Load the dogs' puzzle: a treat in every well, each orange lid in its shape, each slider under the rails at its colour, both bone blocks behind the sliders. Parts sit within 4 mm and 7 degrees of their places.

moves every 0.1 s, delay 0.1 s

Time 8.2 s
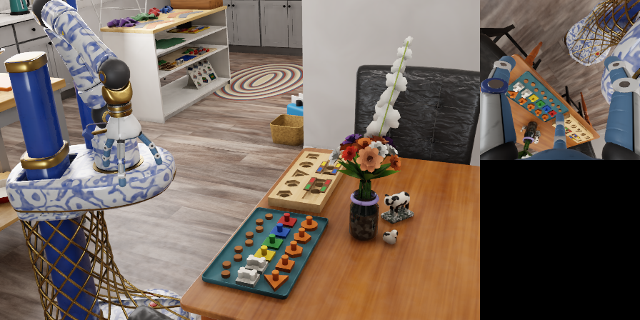C524 R418644569500600500503500600142t500418647i571541647m429541647e369549625

hold
B503503496
B510509487
B519519475
B529528463
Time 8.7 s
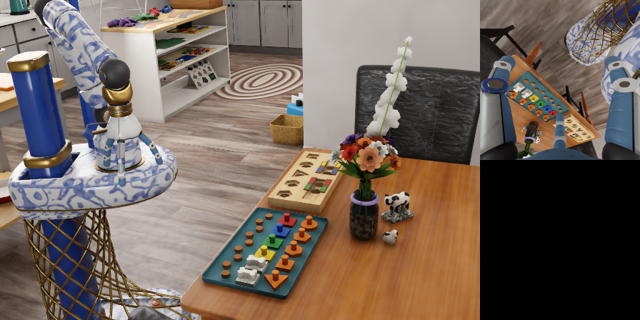C524 R419644570500600500505500600142t500418647i571541647m429541647e370549626

B537535452
B544540444
B548542440
B549544438
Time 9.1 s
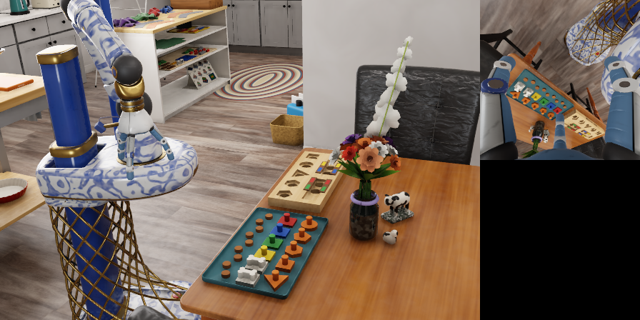C524 R425644579500600500519500598142t500418647i571541647m429541647e383549640

B547542440
B543539445
B538534452
B530528462
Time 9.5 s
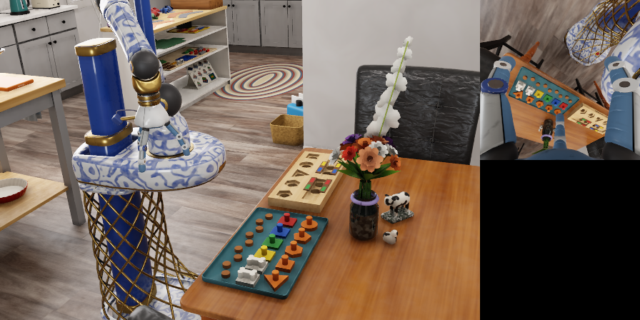C524 R436644589499600500537500593142t500418647i571541647m429541647e408549658

B521520473
B510510487
hold
hold
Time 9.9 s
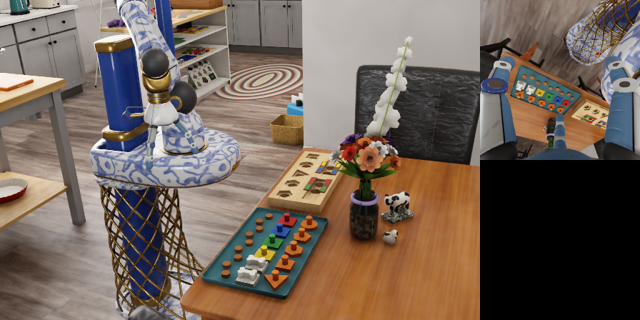C524 R439644592499600500542500591142t500418647i571541647m429541647e415549662

hold
hold
R508501503t500504500i497498500m503498500
R518503507t500509500i492495500m508495500
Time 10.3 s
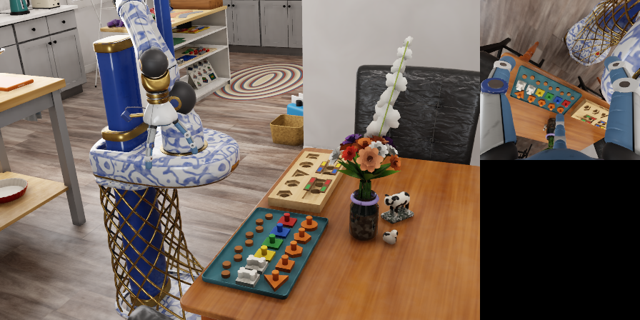C524 R439644592500600500541500591142t500419647i570540647m430540647e415549662

R533507512500498500500t500512500i490494500m510494500
R544510516t500510500i491495500m509495500
R551513519500497499500t500508500i491495500m509495500
R553516520500496499500t500506500i491495500m509495500
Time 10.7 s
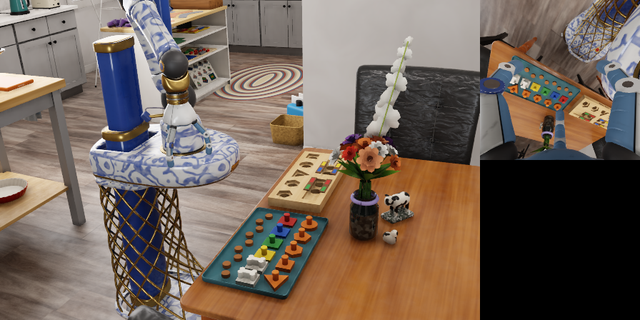C524 R453648597499600500540501592122t500431647i560534647m440534647e419548661

R554519520501496499500t500505500i491495500m509495500
R554521520501496499500t500506500i491495500m509495500
R552524519500496499500t500507500i491495500m509495500
R550528519500496499500t500507500i490495500m510495500
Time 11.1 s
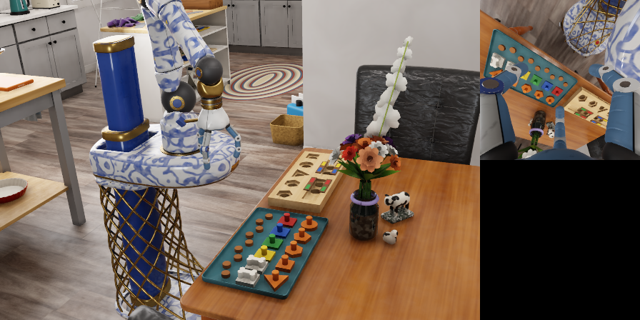C524 R478657607499600500533500594099t500439647i548528647m452528647e439545658

R548532518500496499500t500508500i490494500m510495500
R546535516500496499500t500508500i490494500m510494500
R541540514500496498500t500508500i490494500m510494500
R537545513500496498500t500508500i489494500m510494500
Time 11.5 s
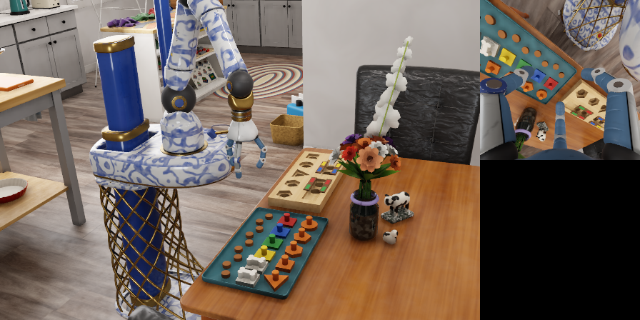C524 R497672614499600500527501596075t500449647i537521647m463522647e470548661

R531550511500496498500t500509500i489494500m511494500
R525553509500496499500t500512500i489493500m511493500
R518554506500497499500t500512500i495497500m507496500
R512551504500497499500t500513499i495497499m505497499e529527464
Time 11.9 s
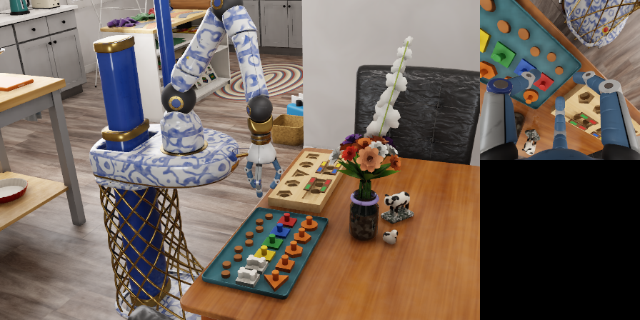C524 R507691618499600500523501597051t500459647i526515647m474515647e487557658

R506540502t500513499i496498499m504498499e515521462
R503527500500498498500t500503499i493496498m506496498
R501513500t500509497i484491494m516491494
Rt500503500i500500501m500500501
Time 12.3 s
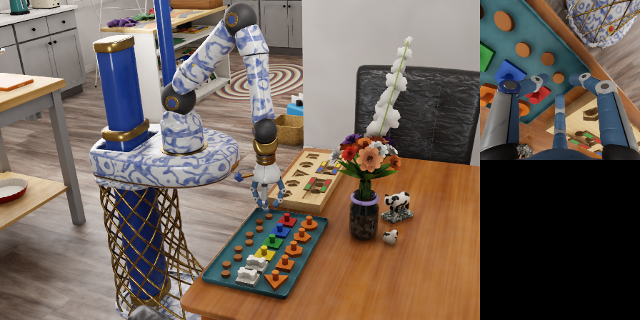C524 R509706619500600500519500598032t500471646i518511645m481511645e497567644

Rt500506499i496498498m504498498
Rt500511496i491495495m509495495
Rt500500501i505503501m495503501
R501502499i507504503m493504503
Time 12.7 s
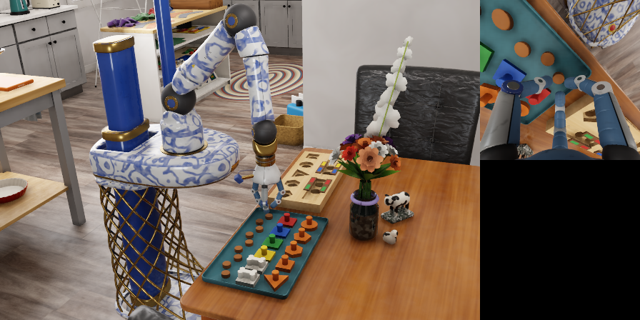C524 R509706619500600500519500598014t500481643i511507642m489507642e496567643

R502505498
R502509499e502507489
R501512500t500502501i499499501m501499501e502508485
R501514500t500504500i496498500m504498500e502510484
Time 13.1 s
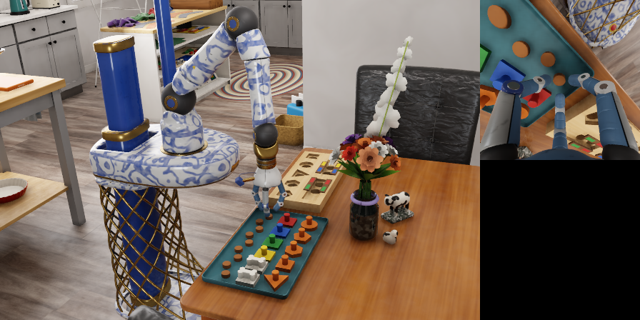C524 R510710619500600500519500598033t500476647i521512647m479512647e498569640

R500513500t500505500
R500508500t500505500i495497500m505497500
Rt500503499i497498499m503498499
Rt500502500i499499500m501499500
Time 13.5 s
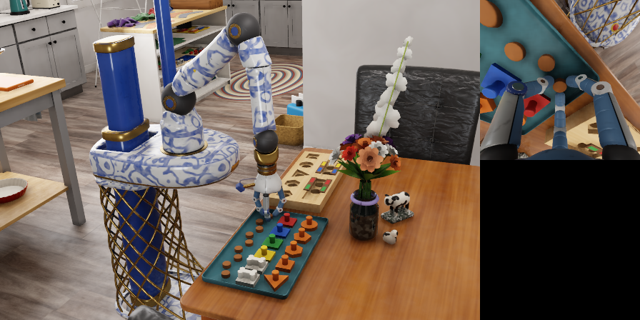C524 R510714619500600500519500598022t500481647i517510647m483510647e498572636

Rt500502499i497498499m503498499
R500498500500501500500t500503499i497498499m503498499
R500489501500503500500
R502479504500506500500
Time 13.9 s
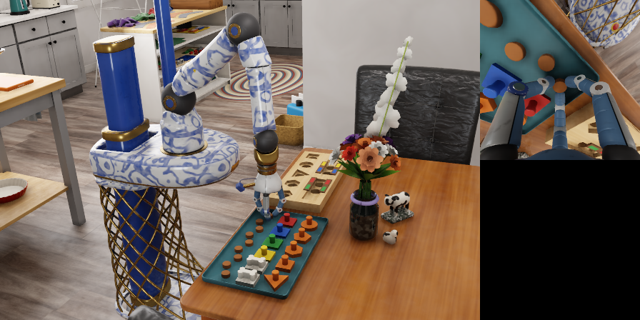C524 R510712619500600500521500598020t500482646i516509646m484509646e498571638

R510475518500514500500
R520477534500522500500
R527486547500526501500
R529494551501527501500e513502557
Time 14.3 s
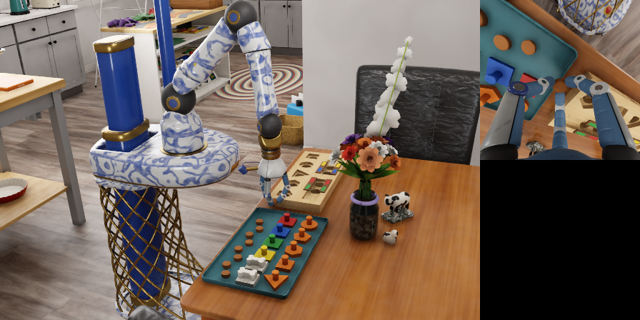C524 R517703631500600500547500588020t500482646i516509646m484509646e498565656

R525501543501522500500
R517503529500514500500
R508503514500507500500
hold
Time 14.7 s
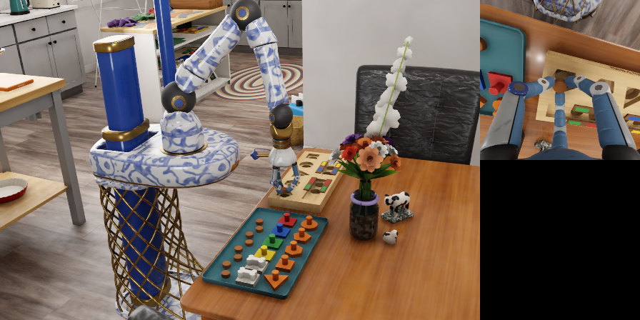C524 R524704644500600500566500576020t500482646i516509646m484509646e501567669

hold
R500499500
R500500500t500502499i498499499m502499499
R501504500t500501500i499500500m501500500
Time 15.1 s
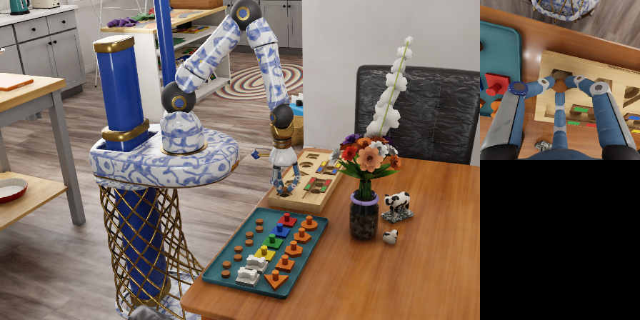C524 R524704645500600500566500575020t500482646i516509646m484509646e501567670

R501508500t500499500i501500500m499500500
R501506500t500498500i501501500m499501500
Rt500498500i502501500m498501500
Rt500497500i503501500m497501500
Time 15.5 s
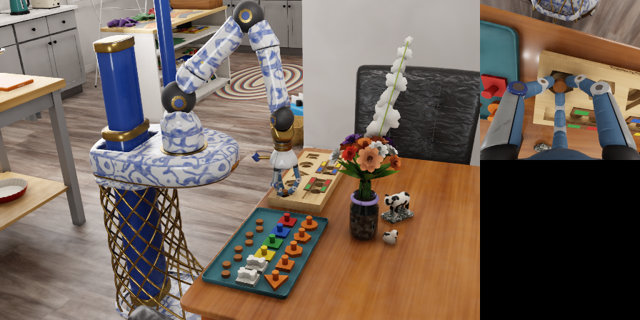C524 R525706645500600500566500575023t500480646i517510647m483510647e503568669

R500499500t500494500i506503500m495503500
Rm495503500
hold
hold
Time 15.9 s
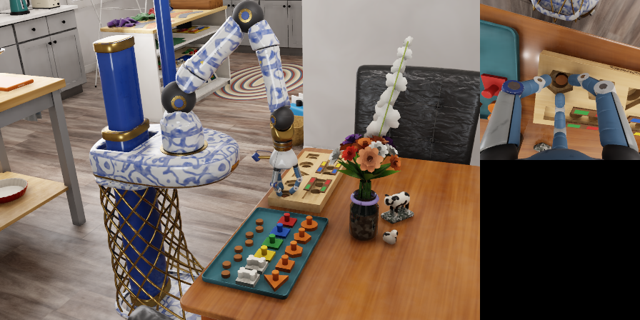C524 R525706645500600500566500575034t500475646i522512647m478512647e503568669

hold
R497496495
R492492488500502500500i499500500m501500500
R483492475500505500500
R474495464500508500500
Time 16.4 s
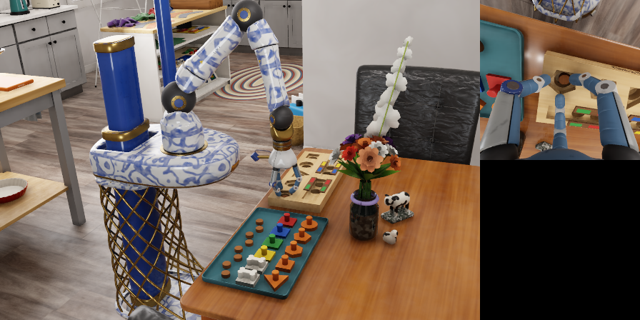C524 R523704641500600500567500574035t500474646i522513647m478513647e500566665

R469498455500510500500e492496466
R467499453500511500500e492499465
R469501455500511500500
R470504458500510500500
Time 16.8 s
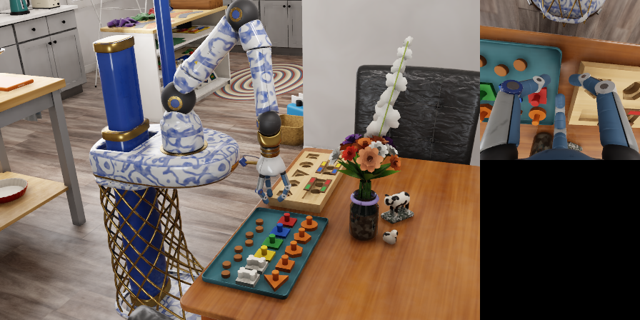C524 R512703625500600500576500565034t500474646i522513647m479513647e498565654

R478507468500508501500
R487508481499505501500
R494506492499502500500t500501500
hold
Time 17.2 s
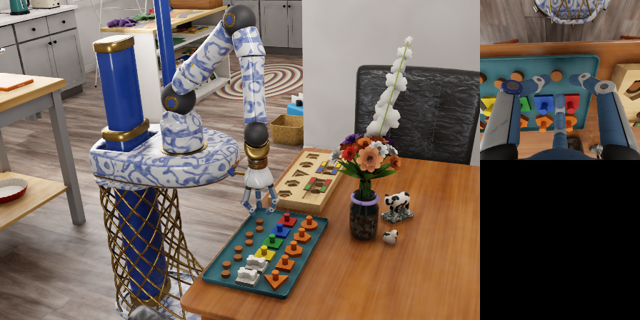C524 R503705612500600500583500556034t500474646i522513647m479513647e496567642

hold
hold
R501508500
R500516500t500502500i498499500m502498500
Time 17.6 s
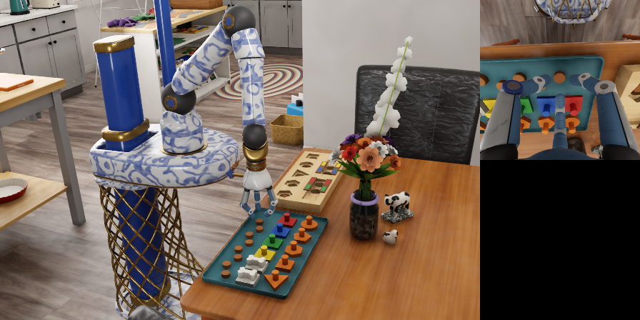C524 R502706611500600500583500555034t500475646i522513647m479513647e496568639

R500518500t500504500i496498500m504497500
R500515500t500504500i496497500
R500509500t500504500i496497500m504498500
Rt500500501i499499500m501500500
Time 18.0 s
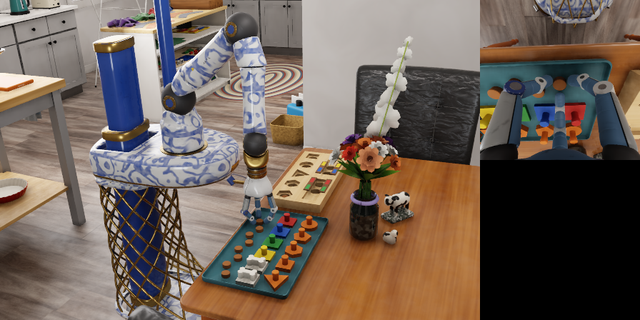C524 R502713611500600500583500555026t500479646i518511647m482510647e497572633

Rt500502499i496498498m504498498
Rt500503499
R500498500m504498499
R502489502
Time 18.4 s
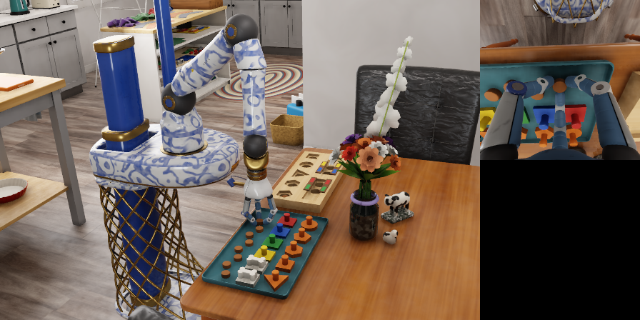C524 R502714611500600500583500556021t500481646i516509645m484509645e497572633

R507479506i498499500e505488532
R523474518500499500500e510487550
R539474530500498501500
R549481538500497501500
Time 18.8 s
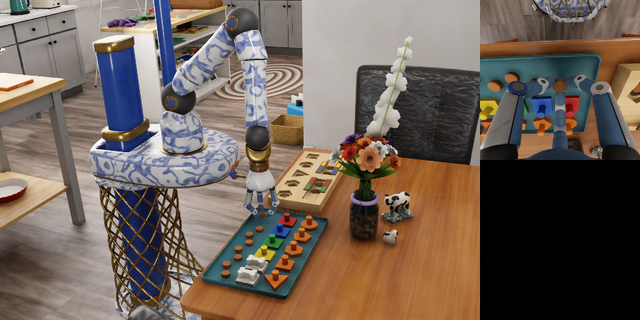C524 R506706614501600500583499556020t500481646i516509646m485509646e498568644

R553490540500497500500m502498499
R556497542500497500500
R555500542500497500500e515515542
R554502542501497500500e515518539
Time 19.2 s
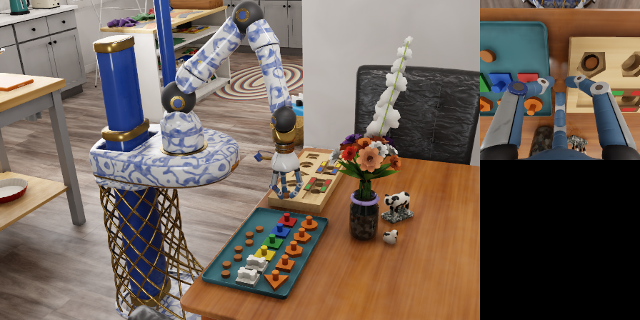C524 R530701633499600499580501560020t500481646i516509646m485509646e504570671

R552504540
R540506530501498499500
R527508520
R513505509
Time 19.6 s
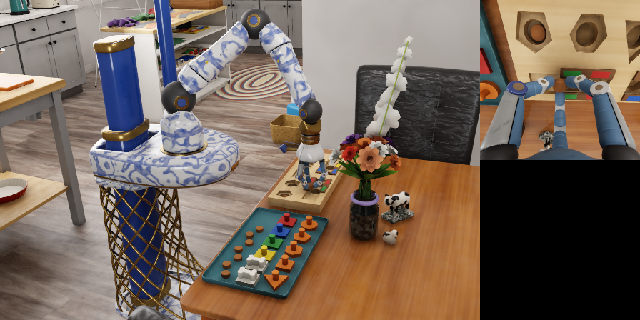C524 R549703648499600500578501562020t500481646i515509646m485509646e509578681

R504502503
hold
hold
hold
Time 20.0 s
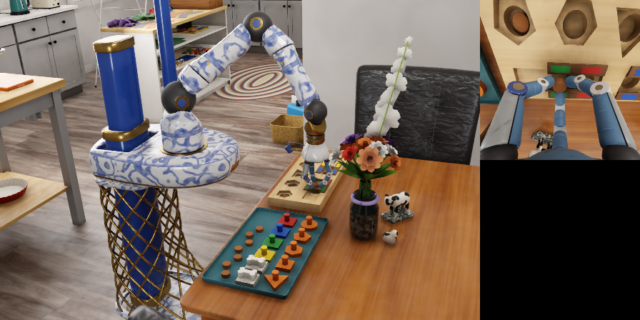C524 R551704650500600500578500562020t500481646i515509646m485509646e510578681

hold
hold
R500499499
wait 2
Rt500501500m503499499
hold
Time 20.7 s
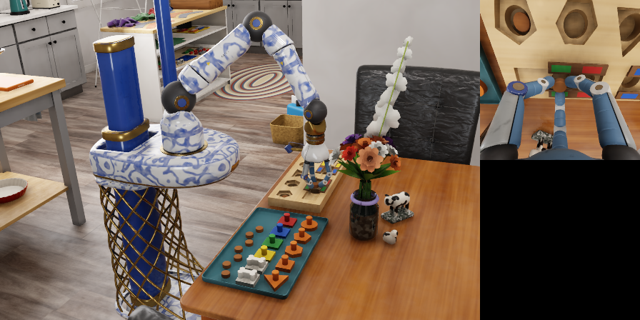C524 R551704650500600500578500562020t500481646i515509646m485509646e510578681

R500501500i499499499m502500499
R500503500t500500499i499500500m499500500
R500504499t500499500i501501500
Rt500498500i502501500m498501500
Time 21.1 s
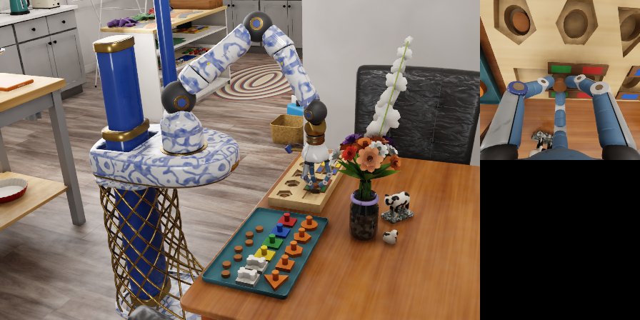C524 R551705650500600500578500562021t500481646i516509646m484509646e510579681

Rt500497500i503501500m498501500
R500499500t500497500i503502500m497502500
Rt500496500i505503500m494503500
R500499500t500496500
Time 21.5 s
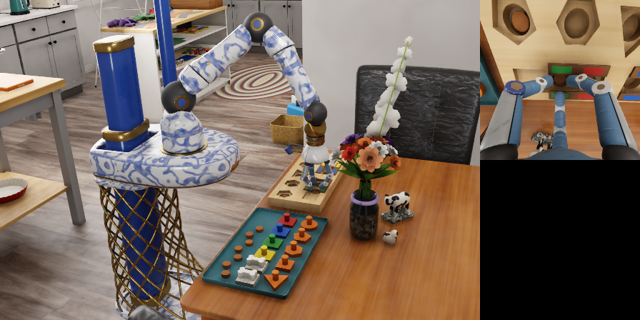C524 R551705649500600500578500562026t500478646i518510646m483510646e510579681

hold
hold
hold
R495496495499501500500
